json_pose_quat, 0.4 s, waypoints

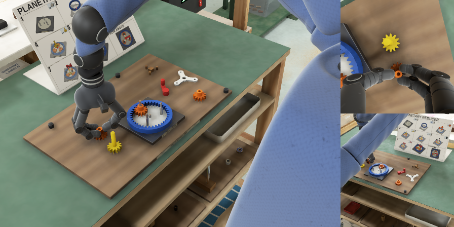R 666 108 28, 0 0 -100, 35 94 0, 7, tips 0 -17 158, 15 14 160, -15 11 160. Camera -186 630 927, 55 -52 -65, -69 -72 -2
{"arm": {"position": [0.666, 0.108, 0.028], "rotation": [0.001, -0.178, -0.984, -0.002], "gripper": 0.007, "thumb": [0.000, -0.017, 0.158], "index": [0.015, 0.014, 0.160], "middle": [-0.015, 0.011, 0.160]}}

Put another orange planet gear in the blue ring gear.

{"arm": {"position": [0.664, 0.106, 0.033], "gripper": 0.003, "thumb": [0.000, -0.014, 0.157], "index": [0.015, 0.012, 0.159], "middle": [-0.015, 0.010, 0.159]}}
